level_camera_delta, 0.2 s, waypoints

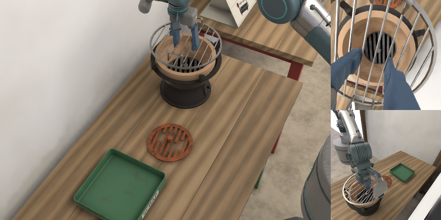R 17 985 1083, 0 100 -1, -93 0 37, 53. Camera 1218, -2 78 62, 100 3 0

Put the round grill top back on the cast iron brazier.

R501507502501500499490
